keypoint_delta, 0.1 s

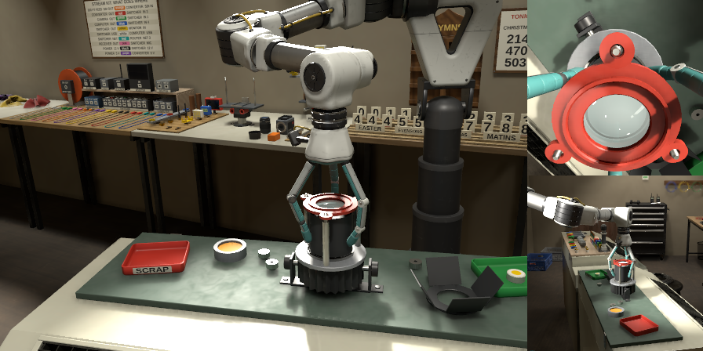R 103 397 829, 0 100 0, 96 0 26, 74, tips 0 -42 199, 38 23 200, -38 22 200. Base. Camera 1364, -2 32 95, 100 5 0

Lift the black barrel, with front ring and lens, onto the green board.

R501446500513499504485499497t500515497i479487495m519489496 B500500500
